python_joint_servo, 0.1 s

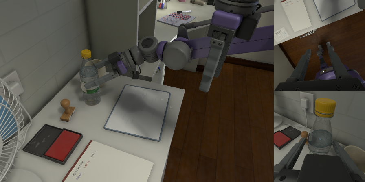R joints 9 52 107 64 40 -74, 809 -178 112, 80 45 -40, 49 -87 0, 80. L joints -26 11 72 -4 81 -170, 427 -27 316, 2 -1 -100, -27 -96 0, 50. Torso joints 275. Camera 460 349 564, 23 -73 -64, -95 -32 3
right.servo_j([0.162, 0.910, 1.861, 1.116, 0.702, -1.289])
right.gripper.move(0.080)
left.servo_j([-0.449, 0.189, 1.261, -0.067, 1.420, -2.961])
left.gripper.move(0.050)
torso.move(0.275)

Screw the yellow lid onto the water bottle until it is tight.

right.servo_j([0.180, 0.855, 1.900, 1.125, 0.718, -1.302])
left.servo_j([-0.449, 0.188, 1.261, -0.067, 1.420, -2.960])
